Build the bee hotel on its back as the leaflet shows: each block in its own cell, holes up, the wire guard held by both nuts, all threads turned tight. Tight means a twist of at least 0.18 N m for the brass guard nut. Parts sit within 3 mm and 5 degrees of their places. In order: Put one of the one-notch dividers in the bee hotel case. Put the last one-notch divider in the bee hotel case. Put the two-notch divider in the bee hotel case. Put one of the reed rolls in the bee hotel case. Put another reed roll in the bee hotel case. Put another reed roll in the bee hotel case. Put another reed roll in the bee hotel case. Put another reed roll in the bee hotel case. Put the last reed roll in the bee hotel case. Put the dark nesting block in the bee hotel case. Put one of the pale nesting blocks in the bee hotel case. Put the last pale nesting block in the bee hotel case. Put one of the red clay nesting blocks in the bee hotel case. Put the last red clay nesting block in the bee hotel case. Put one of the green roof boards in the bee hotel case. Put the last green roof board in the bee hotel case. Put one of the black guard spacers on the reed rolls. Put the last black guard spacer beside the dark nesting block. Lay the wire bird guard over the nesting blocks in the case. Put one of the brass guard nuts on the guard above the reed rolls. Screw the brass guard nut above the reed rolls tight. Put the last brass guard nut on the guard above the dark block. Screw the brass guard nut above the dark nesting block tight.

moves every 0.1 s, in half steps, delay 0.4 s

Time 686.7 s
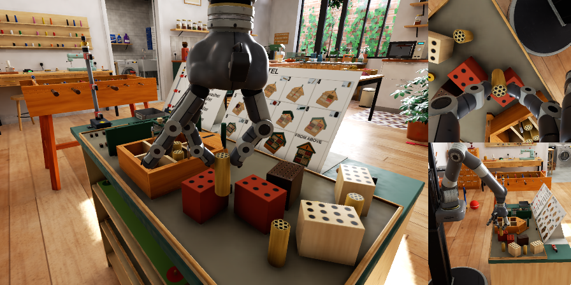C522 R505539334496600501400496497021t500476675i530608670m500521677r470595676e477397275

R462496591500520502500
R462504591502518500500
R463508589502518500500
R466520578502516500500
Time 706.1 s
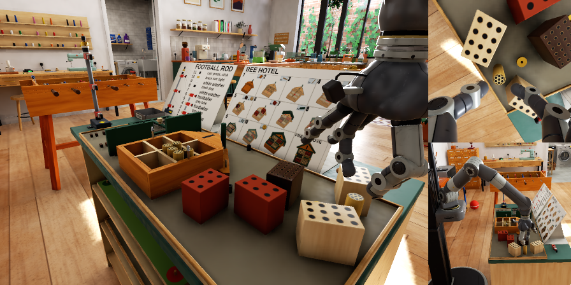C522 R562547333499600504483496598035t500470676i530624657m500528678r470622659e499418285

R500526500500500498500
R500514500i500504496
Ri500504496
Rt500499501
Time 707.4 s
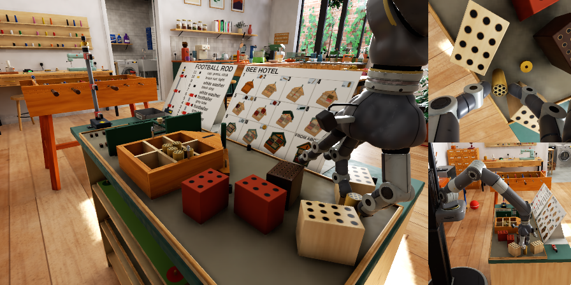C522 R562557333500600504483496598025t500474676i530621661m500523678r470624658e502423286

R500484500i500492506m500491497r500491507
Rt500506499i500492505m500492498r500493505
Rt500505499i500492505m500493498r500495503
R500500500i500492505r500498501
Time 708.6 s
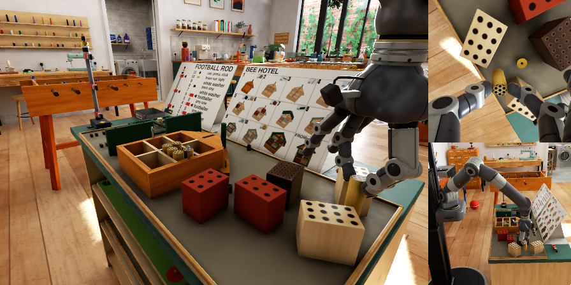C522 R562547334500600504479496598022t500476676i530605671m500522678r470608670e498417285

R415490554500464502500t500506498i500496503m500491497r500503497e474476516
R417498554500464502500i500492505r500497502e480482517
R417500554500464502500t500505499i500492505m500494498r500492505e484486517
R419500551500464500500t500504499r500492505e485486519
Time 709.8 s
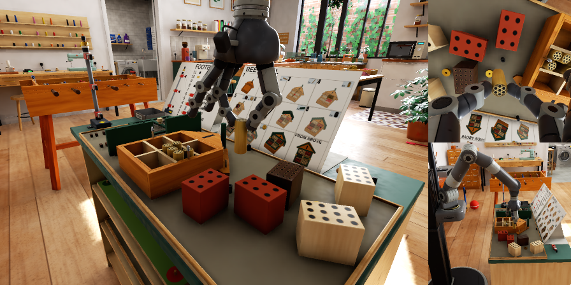C522 R513532364496600503417496555022t500476676i530605671m500521678r470606671e482400293

R425508548500476500500t500502499i500504497r500504497
R446516533500482502500t500504499i500502499m500494498r500502499
R472520517500490502500t500504499i500499501r500499501
R491514506t500503499m500495498
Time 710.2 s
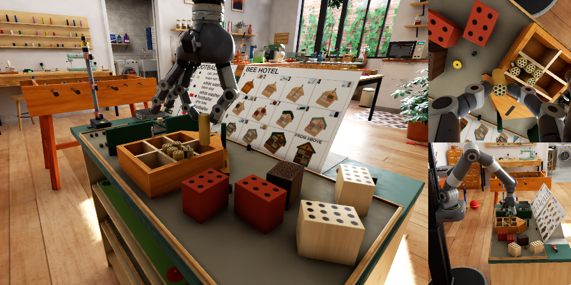C522 R494532376495600502405495531022t500476676i530608669m500522678r470608669e479400301

hold
hold
Rt500504499m500494499
Ri500499501m500494498r500498501
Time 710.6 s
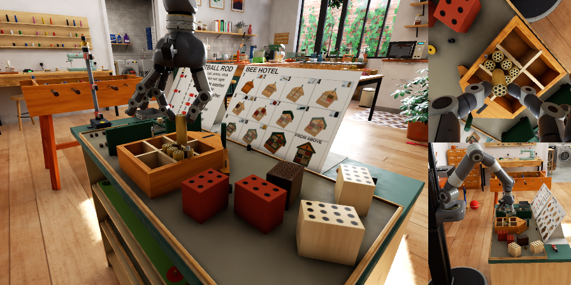C522 R482535383495600501402495518022t500476676i530611667m500521678r470611667e479402308

R502502502i500498501r500497501
R502504502
R502512500t500503499i500499500m500495499r500501500
R500516500i500501499r500502499
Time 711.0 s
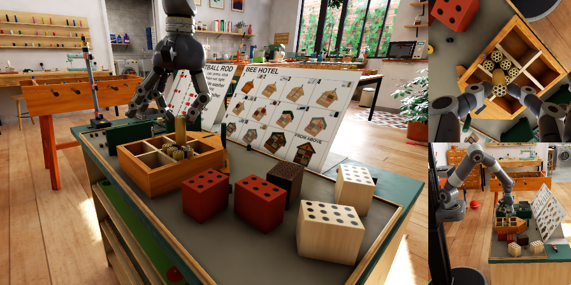C522 R481536384494600501402494517022t500476676i530610668m500521678r470610668e479402309

R498512500i500502499r500502499
Ri500503499m500495498r500501499
Ri500503498m500496498r500502498
Rt500502500i500503498m500497499r500503498
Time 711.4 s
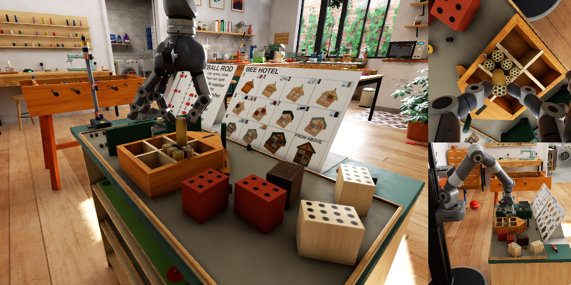C522 R482537384494600501402494517022t500476676i530607670m500521678r470608669e480403309

Rt500502499i500503498m500496499r500504498
R502506500t500504499i500501499m500494498r500502499
R502514500t500504499i500498501r500498501
R500524502i500497502r500497502
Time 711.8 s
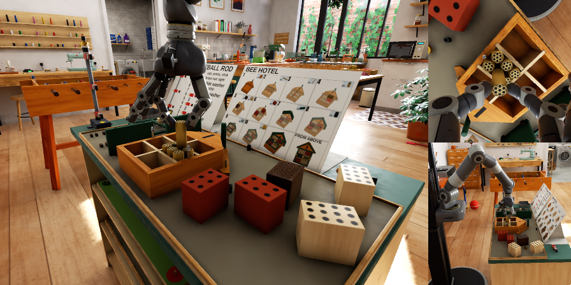C522 R481539384494600501402494517022t500476676i530611668m500521678r470610668e481404310

R500532502r500497502
R500534500e516520514
R500530500e516518512
R500524500
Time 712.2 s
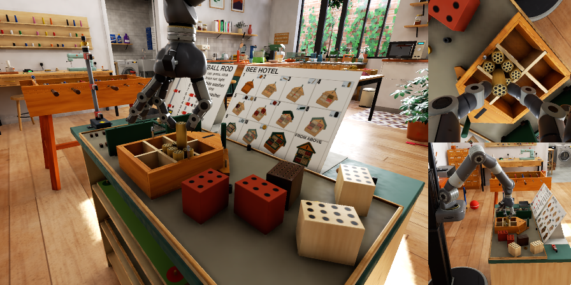C522 R482540384494600501402494517022t500476676i530612667m500521678r470612667e481404311

R500518500t500503499i500499500m500496499
R500510500t500501500m500499500
Rt500499500i500501500m500501500
Rt500498500m500502500
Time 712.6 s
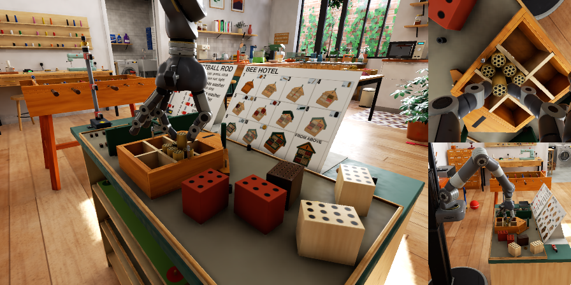C522 R482548384494600501402494517022t500476676i530610668m500521678r470609668e485408314

Rt500496500m500503500
Rt500496500i500499500m500503500
Ri500503497r500504497
Ri500509493r500510493
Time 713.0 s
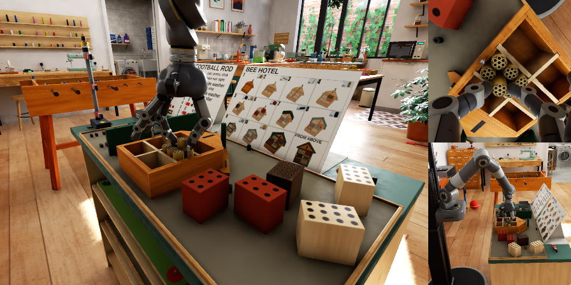C522 R482550384494600501402494517023t500476676i530610668m500522678r470609669e486410315

Ri500511491r500512491
Ri500510493r500510492
Ri500506495r500506495
Ri500504497r500504497
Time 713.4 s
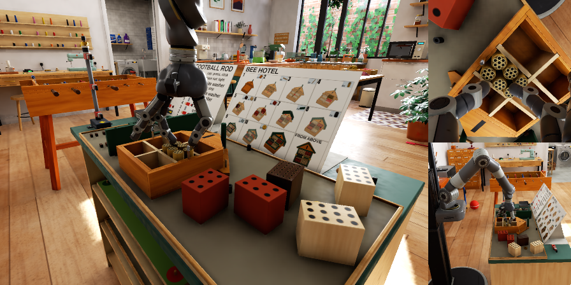C522 R482550384494600501402494517030t500472676i530610668m500526678r470610668e486410315

hold
R500498500
R500488500
R500480500
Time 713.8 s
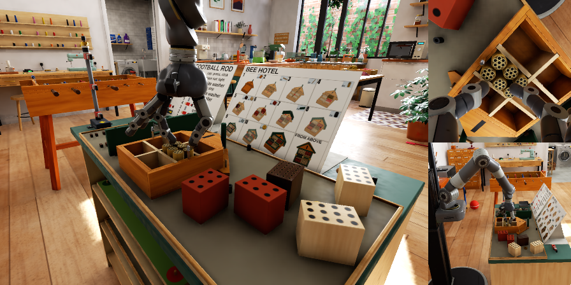C522 R482550384494600501402494517031t500471676i530623659m500526678r470622659e485410315

R498486498
hold
hold
hold
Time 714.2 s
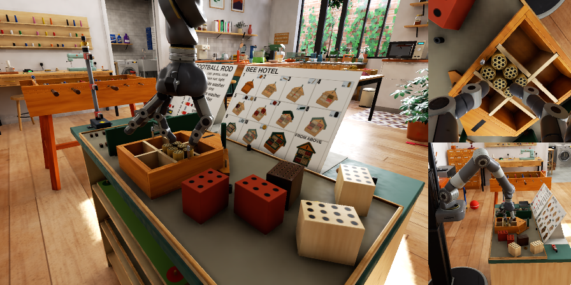C522 R482549384494600501402494517031t500471676i530625657m500526678r470625657e485409314

Rm500501500
Rt500491503i500496504m500510503r500495504
Rt500470507i500485512m500530506r500487510
Rt500449503i500474517m500544503r500476516
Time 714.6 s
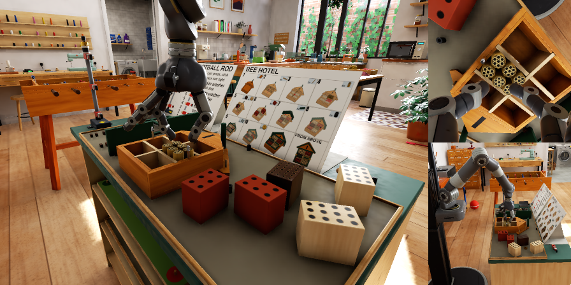C522 R482547384494600501402494517031t500471676i530624657m500526678r470625657e484408314

Rt500446497i500476515m500550498r500475515
Rt500463494i500482509m500537494r500479511
Ri500489505m500521495
Rt500489496m500509497
hold
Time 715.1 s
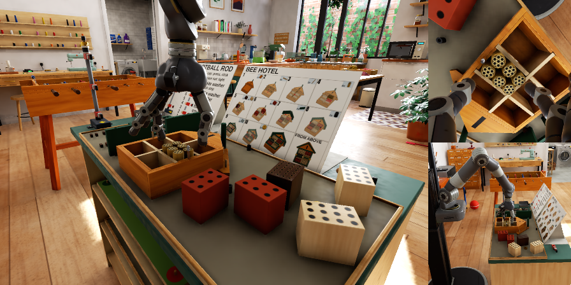C522 R482547384494600501402494517083t500447683i530611668m500553684r470612667e484408314

R502498500t500500499i500494501m500496500r500495501
R510490496500502500500t500511499i500487500m500488500r500487500
R519480491500504498500r500488500
R540478482500508498500t500510499i500490499m500490499r500489499
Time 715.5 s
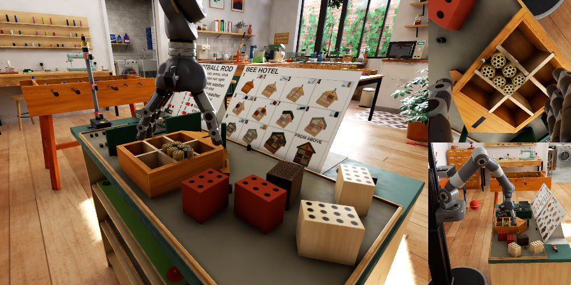C522 R482547384494600501402494517152t500409677i530592678m500590678r470592678e484408314

R562482470500514500500t500508500i500489500m500490500r500489500
R577490463500516500500t500507500i500488500m500489500r500488500
R583494461498518500500t500507500i500488500m500488500r500488500
R583498461498520498500t500507500i500488500m500489500r500488500
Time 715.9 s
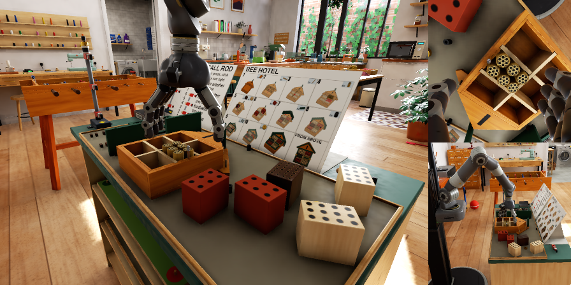C522 R484545383495600501402495519139t500417676i530580678m500579679r470580678e484407312

R583500461500520498500t500507500i500488500m500489500r500488500
R585500460500520498500t500508499i500488500m500488500r500488500
R585500460500522498500t500509499i500488500m500489500r500488500
R583502461500520498500t500510500i500488500m500488500r500488500e522518474
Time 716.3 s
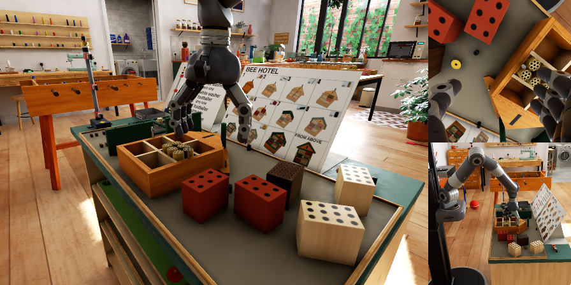C522 R502542375496600501406495532115t500426676i530565678m500565678r470565678e486406304

R581504463500518498500t500510500i500495500m500495500r500495500
R579510463498518498500t500511500i500495500m500495500r500495500
R570516467498514498500t500511500m500496500
R545520479500510498500t500510500
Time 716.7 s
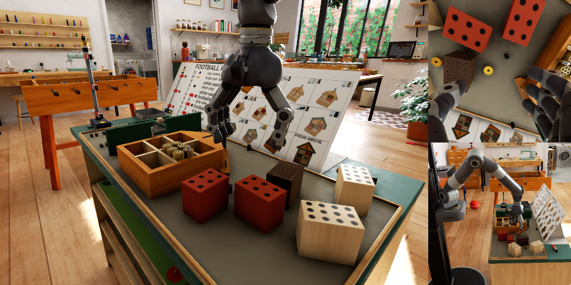C522 R519542367497600502411496546095t500434676i530552678m500553678r470552678e489408298

R524520488500506498500t500502500i500498500r500498500
R510512496t500508499i500494499m500494499r500494499
R502504500t500501500i500499500m500499500r500499500
Rt500508499i500497500m500497500r500497500
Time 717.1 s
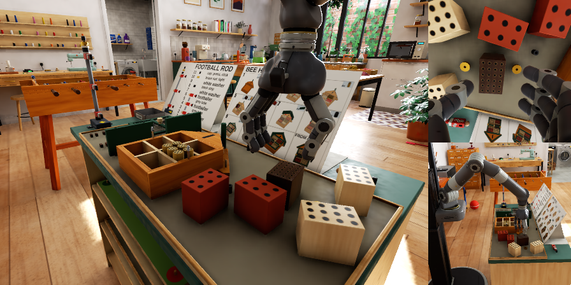C522 R537545358497600501418497557075t500447676i530544678m500545678r470544678e495413294

Rt500502500i500503500m500502500r500503500
Rt500504500i500499500m500499500r500500501
R500510500500502500500i500499500m500498500r500499500
R500520500t500504500i500496500m500496500r500496500
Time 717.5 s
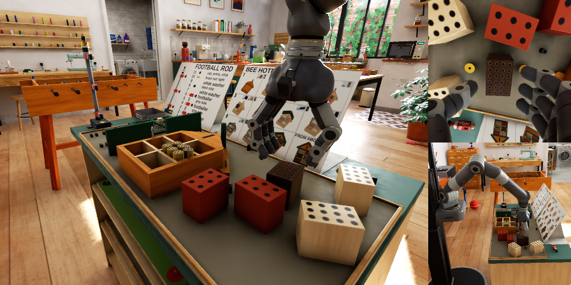C522 R539547358498600501419498559066t500452676i530541678m500541678r470541678e497416294

R500532500502502500500t500502500i500499500m500499500r500499500
R498538502502502500500t500500501i500501500m500501500
R498534500500502500500t500499500
R500524500i500501500r500501500
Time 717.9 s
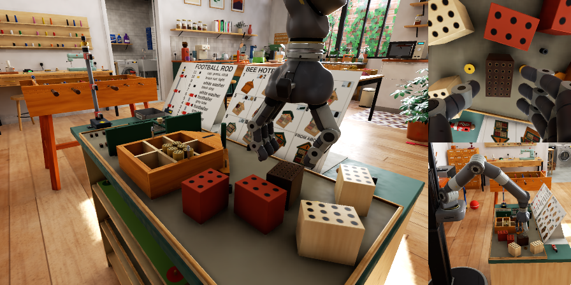C522 R539549357498600501420498560061t500456676i530541678m500541678r470541678e497416295

R500512500
hold
R500500500
Rt500504500i500496500m500496500r500496500
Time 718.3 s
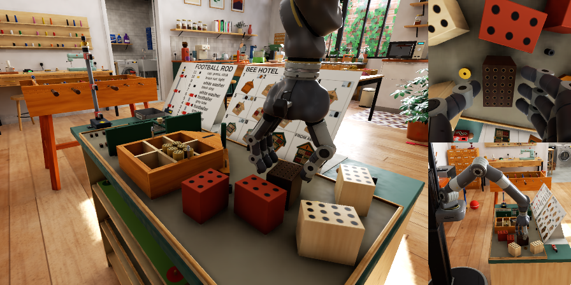C522 R539556358498600502421497561060t500457676i530541678m500540678r470540678e500420296

Rt500505500i500495500m500495500r500495500
Rm500495500r500495500
Rt500505500i500495500m500495500r500495500
Rt500502500i500499500m500499500r500499500
Rt500508498i500497499m500496499r500496499
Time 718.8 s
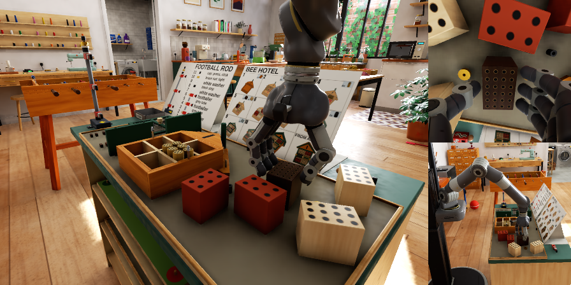C522 R539557358498600502421497561058t500458676i530539678m500539678r470539678e500421297

Rt500514497i500494499m500494499r500493499
Rt500515496m500493498r500492498
R500496500t500514497i500493499m500492498r500492498
R500486500t500512498
R500476500t500511498i500494499m500493499r500493499
R500470500t500510498m500494499
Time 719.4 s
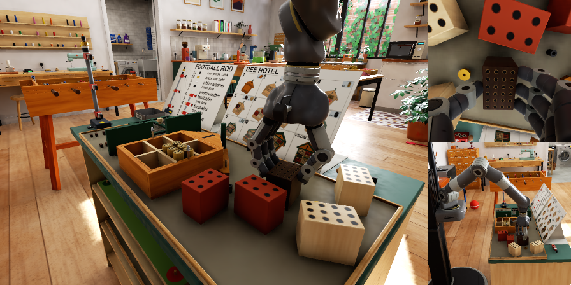C522 R539557358498600502421497561048t500463675i530535678m500535678r470535678e500421297

R500472498i500495499r500494499
R500484498t500509498i500496499m500495499
R500494500r500495499
Rt500508498
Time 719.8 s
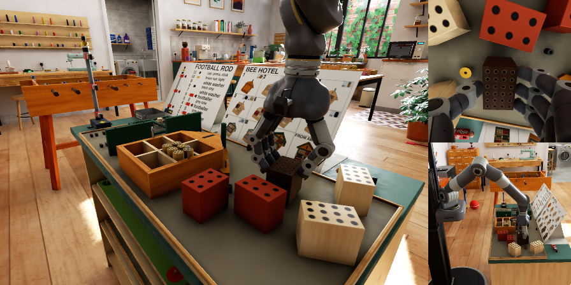C522 R539554358498600502421497561048t500463676i530534678m500534678r470534678e499419296

hold
R498496500
R498482500500496500500
R498464502500490500500
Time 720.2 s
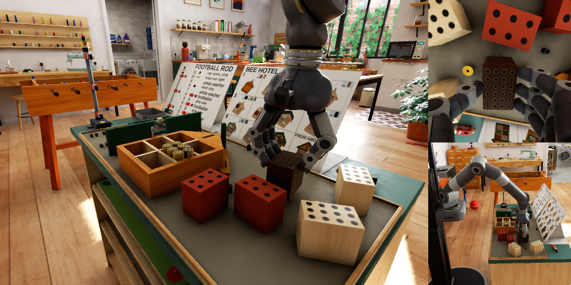C522 R539551358498600502421497561048t500463676i530534678m500534678r470534678e498417295

R489442506500482500500
R478426512500474500500
R459426523500470500500e468464487
R446436531500466500500
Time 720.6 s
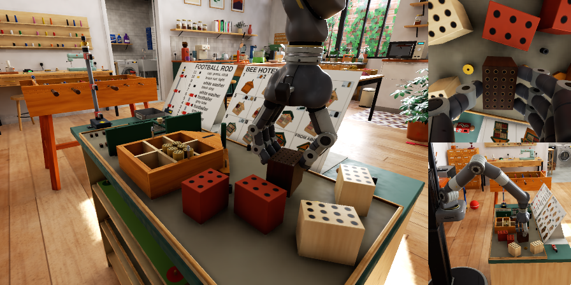C522 R539548358498600502419497559048t500463676i530534678m500534678r470534678e497416295

R435458537500466500500
R429476540500466502500
R428490542498466502500
R428496542500466500500
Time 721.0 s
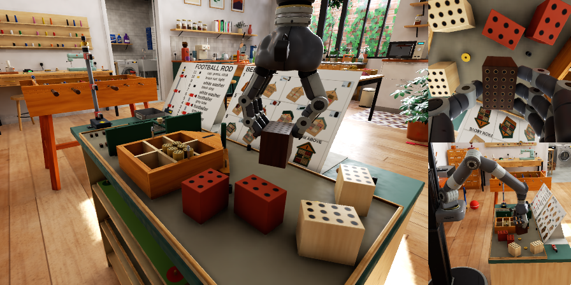C522 R532533361498600502409498541048t500462676i530534678m500534678r470534678e491409292

R429498540500466500500
R429498538500466502500
R431500539500466502500
R431500539500466500500
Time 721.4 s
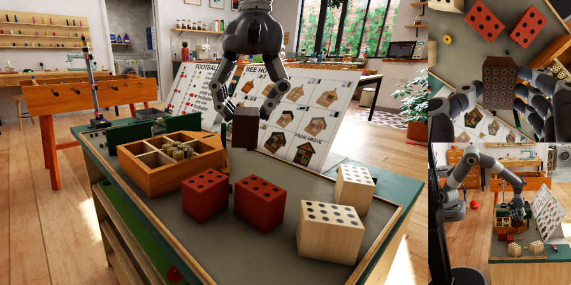C522 R517529370498600501401498515048t500462676i530534678m500534678r470534678e485404295

R429498540500466500500
R427498540500466502500
R428500542500466502500
R424500542502466500500e499508533
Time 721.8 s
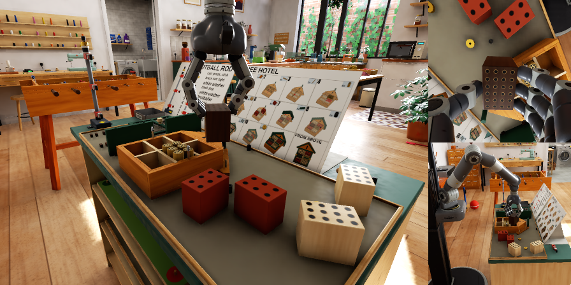C522 R501529379497600500401497488048t500462676i530534678m500534678r470534678e483403300

R420502545502466500500
R420510545500466502500
R428526542500468502500
R439540534500474500500
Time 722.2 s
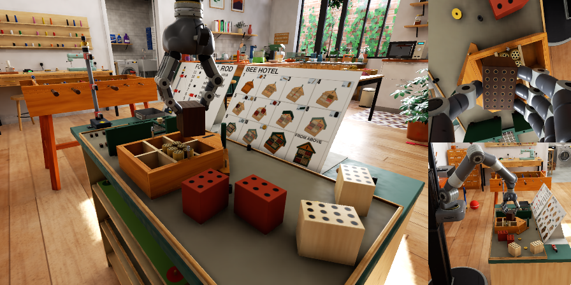C522 R484529388497600500408497462048t500462676i530534678m500534678r470534678e482403306

R464542518502484500500
R489534506
R500518500500498502500
hold
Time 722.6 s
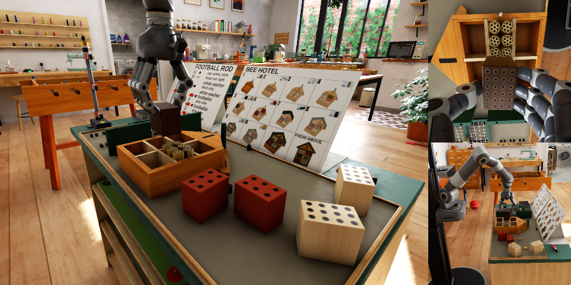C522 R469532397497600499418497442048t500463676i530534678m500534678r470534678e481406317

R500498500
hold
hold
hold
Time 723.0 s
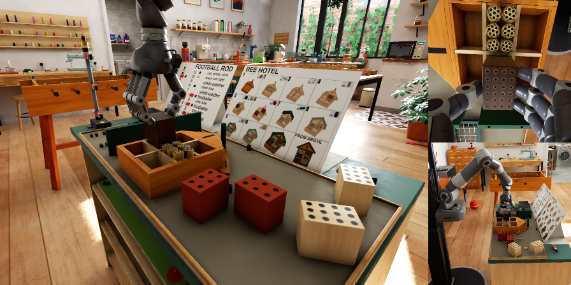C522 R464540399497600499424497436048t500463676i530534678m500534678r470534678e483411323

R500500498500502498500
R500504498
R500510500
R502516500
R502512498
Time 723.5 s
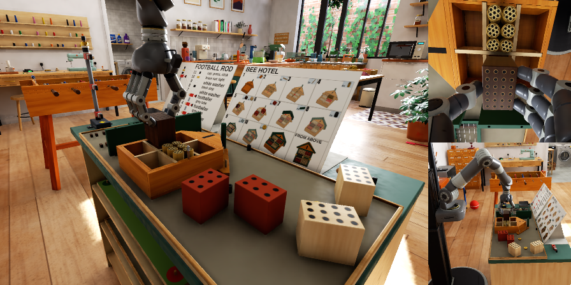C522 R464539399497600499423497436048t500463676i530534678m500534678r470534678e483411323

hold
R498498500
hold
hold
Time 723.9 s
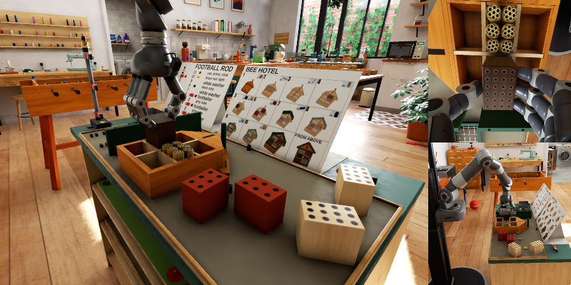C522 R465542399497600499423497436048t500463676i530534678m500534678r470534678e483412324

hold
R500506500
R500516500
R500526500
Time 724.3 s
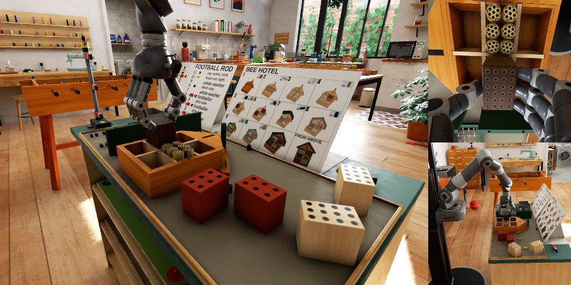C522 R465542399497600499423497436048t500463676i530534678m500534678r470534678e483412324

R500530500
R502532500
R500532500
R500526500
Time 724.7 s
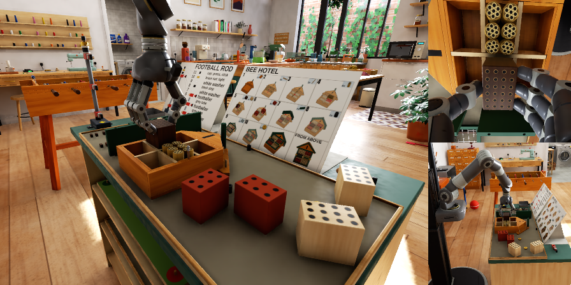C522 R464545399497600499423497436048t500463676i530534678m500534678r470534678e483413325

R500518500t500507499i500497500m500497500r500496500
R500510498t500502500i500499500m500499500r500499500
Rt500499500i500501500m500501500r500501500
Rt500498500i500502500m500502500r500502500
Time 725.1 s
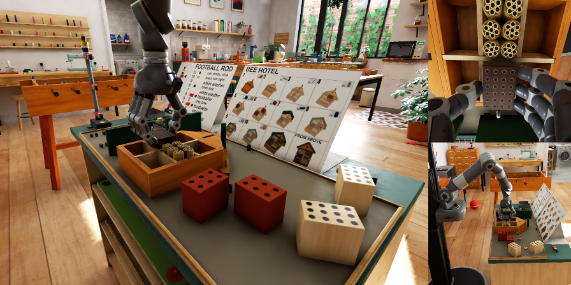C522 R465553399497600499423497436048t500463676i530534678m500534678r470534678e485417328

Rt500497500i500504500m500504500r500504500
Rt500497500i500504500m500504500r500504500
hold
hold
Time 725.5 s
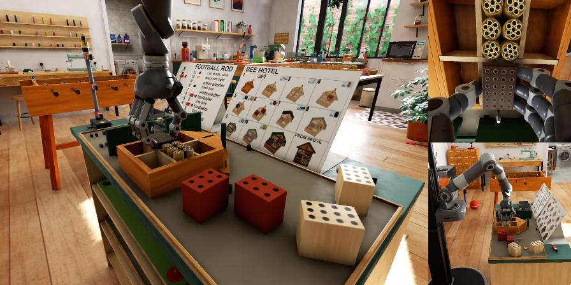C522 R464554399497600499423497436050t500461676i530535678m500535678r470535678e485418330

Ri500501500m500501500r500502500
Ri500501500m500501500
Rr500501500
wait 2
R502484498500502500500t500492500i500509500m500509500r500508500
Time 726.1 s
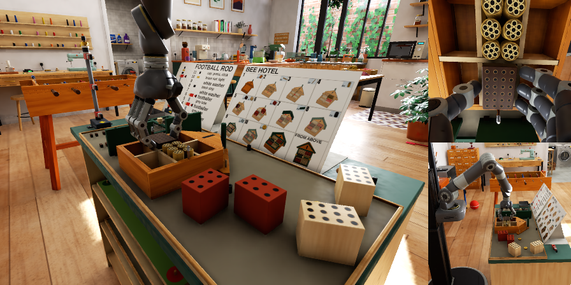C522 R465554399497600499423497436057t500458676i530539678m500539678r470539678e485418330

R507466493500506500500t500483500i500517500m500517500r500516500
R525452476500510500500i500516500m500516500r500516500e499470456
R542450459500514500500e501464439
R560462442500518500500e503466431
R568480433500522500500e505474430
R572492430500522500500e506482436
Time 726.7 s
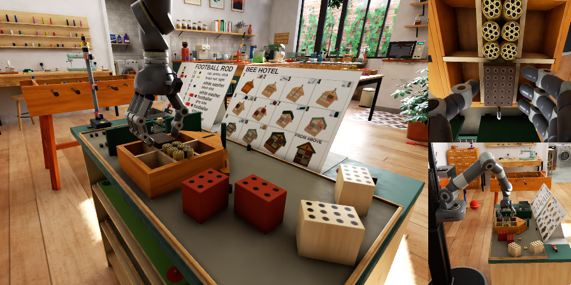C522 R465551398498600499421497438072t500452676i530547678m500547678r470547678e485416327

R574498430498524500500e507486440
R572500428498524500500t500499500e505488444
R574500428500524500500e503490445
R574500430500526500500e504492447
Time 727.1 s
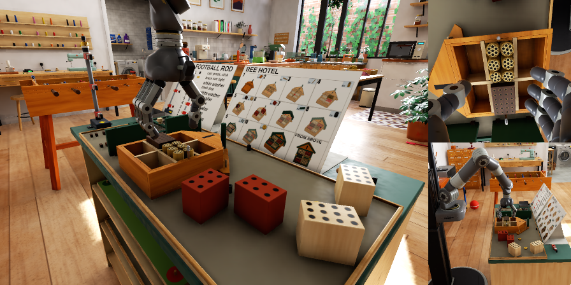C522 R475543388498600500415498448091t500442676i530556678m500556678r470557678e485408312

R572500428498526500500e502494451
R572500430498526498500e501496453
R572500430500526498500
R574500430500526500500
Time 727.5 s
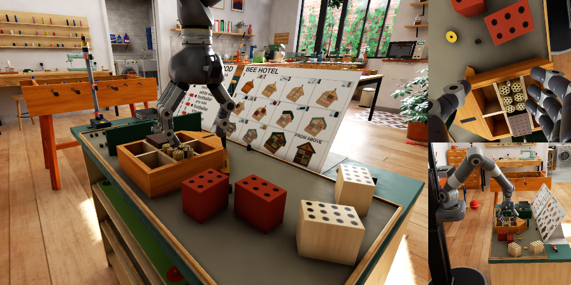C522 R494542371498600500406498466092t500441676i530556678m500557678r470557678e486405299

R574500430500526500500
R572500430498524500500
R572500428498524498500
R572502428500522498500
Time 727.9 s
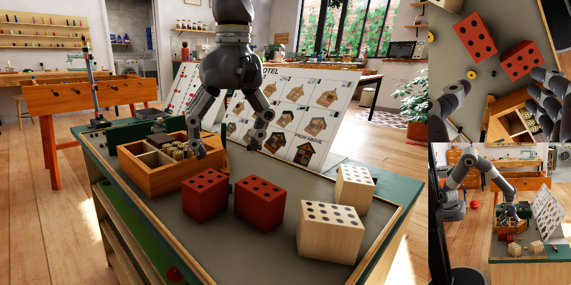C522 R508542357498600500401498484092t500441676i530556678m500557678r470557678e487405288

R572502428500522498500
R568508433500520500500
R563516439500516500500
R544520459498512498500
